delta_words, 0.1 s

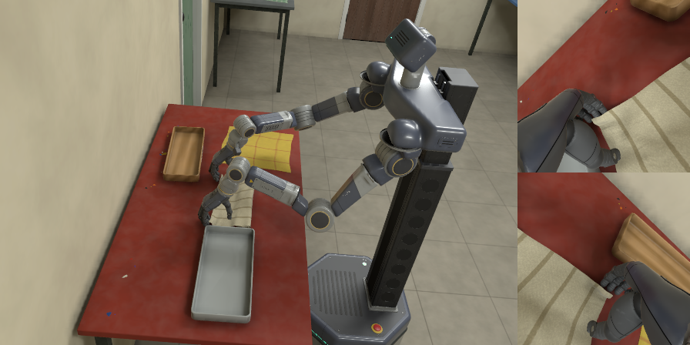R -39 1110 1443, 25 97 -1, -97 25 5, 60, tips 15 9 124, 21 85 125, 4 85 126, -12 84 122, -28 87 109. L -53 1109 1207, 24 97 -1, 97 -24 -5, 61, tips 15 -9 125, 21 -85 126, 4 -85 125, -13 -84 121, -28 -87 109. Base. Camera 1135, 5 60 80, 100 -8 0

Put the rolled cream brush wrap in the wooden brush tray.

R right 0 close 1t500499500i500500501m500500500r500500500l500500500 L right 0t500501500i500500501m500500500r500500500l500501500 B500500500
